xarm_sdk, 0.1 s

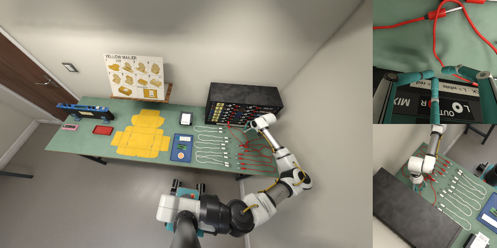R 672 -435 876, 25 8 -96, 23 96 14, 13, tips 0 -8 200, 19 11 200, -8 5 200. Base. Camera 76 0 1860, 50 9 -86, 16 -99 -1
arm.set_servo_cartesian([671.6, -435.4, 876.2, 171.5, 12.9, 164.5])
arm.set_gripper_position(63)
arm.move_thumb(0.0, -8.2, 199.5)
arm.move_index(18.6, 10.7, 199.9)
arm.move_middle(-7.8, 4.7, 199.9)
base.move(0.0, 0.0, 0.0)

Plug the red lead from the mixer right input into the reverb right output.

arm.set_servo_cartesian([669.0, -431.9, 873.5, 171.5, 12.9, 164.6])
arm.set_gripper_position(65)
arm.move_thumb(0.0, -8.4, 199.6)
arm.move_index(18.4, 10.5, 199.6)
arm.move_middle(-7.5, 4.1, 200.0)
base.move(0.0, -0.1, 0.0)
